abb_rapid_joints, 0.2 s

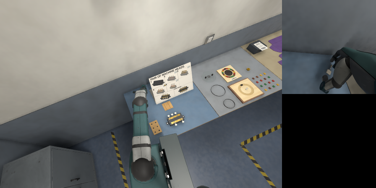R joints 98 86 58 -3 22, -10 -702 24, 22 -10 -97, -43 -90 -1, 34, tips 15 13 109, 15 81 110, 7 44 74. Torso joints 900. Base. Camera -25 6 1205, 2 -50 -87, -97 18 -13
MoveAbsJ [97.9,86.1,58.2,-3.0,22.1], vmax, fine, tool0;
g_MoveTo 33.9;
Set_thumb [15.2,13.1,109.1];
Set_index [15.2,80.6,110.1];
Set_middle [6.6,43.5,73.8];
Set_torso [899.7];
Set_base [0.0,0.0,0.0];

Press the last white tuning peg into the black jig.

MoveAbsJ [98.9,88.6,53.3,-1.1,22.7], vmax, fine, tool0;
g_MoveTo 34.1;
Set_thumb [14.7,13.6,109.4];
Set_index [15.1,80.6,110.2];
Set_middle [6.6,43.5,73.2];
Set_base [0.1,0.0,0.0];
